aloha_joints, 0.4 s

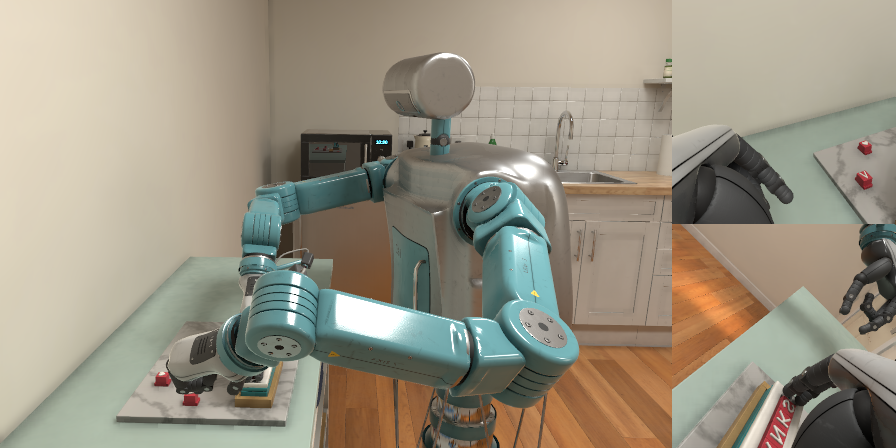R joints 90 4 -87 86 73 -52 9, 464 154 60, 2 5 -100, 27 96 5, 96, tips 14 -13 122, 21 103 125, 4 105 124. L joints 54 62 -26 82 103 -74 1, 543 357 131, -16 -55 -82, -96 28 0, 16, tips 15 -25 125, 15 -69 126, 7 -43 74. Torso joints 252. Base. Camera 548 998 490, -24 -94 -23, -97 24 1
[0.951, 1.085, -0.459, 1.423, 1.799, -1.284, 0.016, 0.17, 0.015, -0.025, 0.125, 0.015, -0.069, 0.126, 0.007, -0.043, 0.074, 1.564, 0.062, -1.518, 1.497, 1.276, -0.911, 0.166, 1.00, 0.014, -0.013, 0.122, 0.021, 0.103, 0.125, 0.004, 0.105, 0.124, 0.252, 0.000, 0.000, 0.000]

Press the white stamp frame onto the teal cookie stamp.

[0.951, 1.087, -0.457, 1.428, 1.800, -1.284, 0.019, 0.16, 0.015, -0.026, 0.125, 0.015, -0.069, 0.126, 0.007, -0.043, 0.074, 1.601, 0.066, -1.485, 1.519, 1.307, -0.966, 0.197, 1.00, 0.016, -0.026, 0.116, 0.021, 0.117, 0.118, 0.004, 0.118, 0.119, 0.252, 0.000, 0.000, 0.000]
